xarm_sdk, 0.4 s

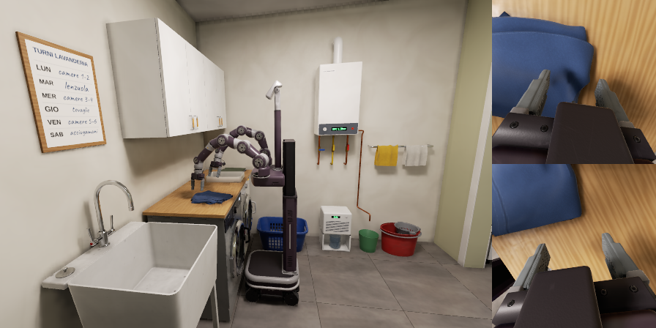R 503 -66 1021, 19 40 -90, 93 -37 3, 81. L 571 155 969, 7 17 -98, 99 -15 4, 70. Base. Camera -83 1735 1484, 16 -97 -19, -99 -15 -3
right.set_servo_cartesian([503.0, -66.2, 1020.7, 178.4, -26.3, 68.8])
right.set_gripper_position(736)
left.set_servo_cartesian([570.8, 154.8, 968.7, 177.5, -10.3, 82.0])
left.set_gripper_position(636)
base.move(0.0, 0.0, 0.0)

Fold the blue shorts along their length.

right.set_servo_cartesian([524.3, -39.5, 1001.4, 177.6, -31.5, 77.9])
right.set_gripper_position(700)
left.set_servo_cartesian([569.1, 188.9, 985.2, 177.6, -10.2, 82.0])
left.set_gripper_position(681)
base.move(-0.1, 0.0, 0.0)
